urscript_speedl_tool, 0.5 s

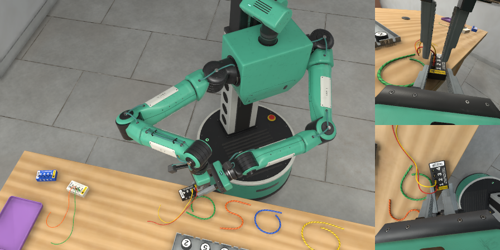R -2 1331 727, -1 100 0, -36 0 93, 21. L -4 1382 739, -89 31 -33, -35 -1 94, 39. Camera 1402, -3 80 60, 100 3 0

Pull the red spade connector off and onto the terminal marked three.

speedl(in_tool([0.023, 0.000, 0.034, 0.00, 0.00, 0.00]), a=5) # right
rq_move(218) # right
speedl(in_tool([-0.002, 0.000, 0.001, 0.00, 0.00, 0.00]), a=5) # left
rq_move(186) # left
